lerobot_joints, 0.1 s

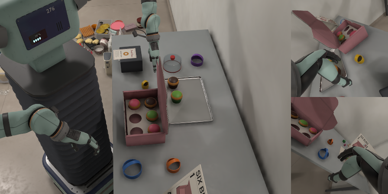R joints 53 64 -68 120 59 -53 56, 435 -148 1011, 6 5 -100, 80 60 7, 55, tips 13 5 105, 18 73 106, 3 73 106. L joints -26 97 -28 124 21 -9 51, 238 387 920, 0 -1 -100, -87 50 0, 63, tips 13 -1 105, 17 -77 105, 3 -77 105. Torso joints 377. Base. Camera 970 -377 1880, -48 46 -75, 71 71 -2
{"right_j1.pos": 52.7, "right_j2.pos": 64.4, "right_j3.pos": -67.9, "right_j4.pos": 119.5, "right_j5.pos": 58.8, "right_j6.pos": -53.0, "right_j7.pos": 56.1, "right_grip.pos": 68, "right_thumb_x.pos": 12.6, "right_thumb_y.pos": 5.3, "right_thumb_z.pos": 105.0, "right_index_x.pos": 17.7, "right_index_y.pos": 73.0, "right_index_z.pos": 105.6, "right_middle_x.pos": 3.5, "right_middle_y.pos": 73.3, "right_middle_z.pos": 105.8, "left_j1.pos": -25.8, "left_j2.pos": 96.7, "left_j3.pos": -27.6, "left_j4.pos": 123.9, "left_j5.pos": 21.2, "left_j6.pos": -8.6, "left_j7.pos": 50.7, "left_grip.pos": 78, "left_thumb_x.pos": 12.9, "left_thumb_y.pos": -1.5, "left_thumb_z.pos": 104.7, "left_index_x.pos": 17.5, "left_index_y.pos": -77.0, "left_index_z.pos": 105.2, "left_middle_x.pos": 3.0, "left_middle_y.pos": -76.9, "left_middle_z.pos": 105.4, "t1.pos": 376.7, "forward.pos": 0.0, "left.pos": 0.0, "turn_left.pos": 0.0}

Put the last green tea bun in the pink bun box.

{"right_j1.pos": 52.7, "right_j2.pos": 64.5, "right_j3.pos": -67.9, "right_j4.pos": 119.5, "right_j5.pos": 58.8, "right_j6.pos": -53.0, "right_j7.pos": 56.0, "right_grip.pos": 69, "right_thumb_x.pos": 12.7, "right_thumb_y.pos": 5.1, "right_thumb_z.pos": 105.0, "right_index_x.pos": 17.7, "right_index_y.pos": 73.2, "right_index_z.pos": 105.6, "right_middle_x.pos": 3.5, "right_middle_y.pos": 73.5, "right_middle_z.pos": 105.9, "left_j1.pos": -7.0, "left_j2.pos": 100.0, "left_j3.pos": -46.4, "left_j4.pos": 120.5, "left_j5.pos": 25.7, "left_j6.pos": -2.7, "left_j7.pos": 44.6, "left_grip.pos": 79, "left_thumb_x.pos": 13.0, "left_thumb_y.pos": -1.9, "left_thumb_z.pos": 104.7, "left_index_x.pos": 17.5, "left_index_y.pos": -76.5, "left_index_z.pos": 105.2, "left_middle_x.pos": 3.1, "left_middle_y.pos": -77.2, "left_middle_z.pos": 105.4, "t1.pos": 376.7, "forward.pos": -0.1, "left.pos": 0.2, "turn_left.pos": 0.0}
